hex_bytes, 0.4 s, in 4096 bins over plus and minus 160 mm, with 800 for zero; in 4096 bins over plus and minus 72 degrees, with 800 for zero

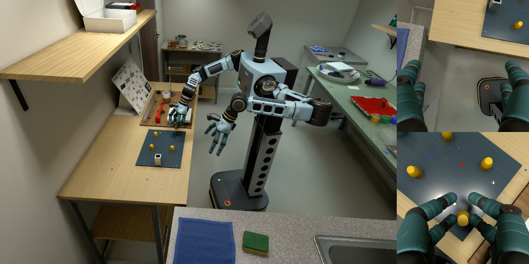R -114 791 1112, -38 88 -27, -59 0 81, 14, tips 19 -15 131, 19 15 131, -19 17 131, -19 -17 131. L 87 648 783, -42 91 -5, -12 0 99, 112, tips 19 66 131, 19 -66 131, -19 -66 131, -19 66 131. Base. Camera 886, 2 60 80, 100 -4 0

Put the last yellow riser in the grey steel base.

7DB7A787080C8027F4DE28008008008008008008007F27F480080E7FA8018057FE800800800000800800800800800800800800800800800800800800800
